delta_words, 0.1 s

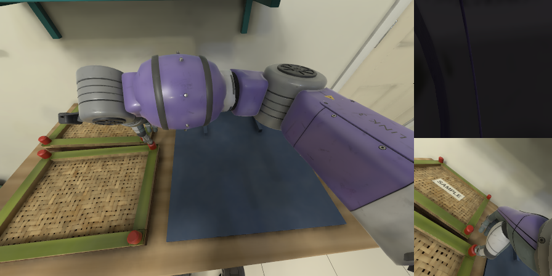R -172 315 280, 0 100 0, -9 0 100, 32, tips 15 23 124, 24 70 125, 6 71 125, -10 41 61. L -489 248 -32, 24 94 25, -65 34 -68, 92, tips 15 7 125, 21 -100 126, 4 -100 125, -12 -101 122. Base. Head -5 50. Camera 385, 0 77 64, 100 0 0

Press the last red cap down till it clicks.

R left 1 down 7 away 3 tipaway 0 open 1t501500500i500500500m500500500r500499504 L right 0 open 1t500500500i500500500m500499500r500500500 B500500500 E500500
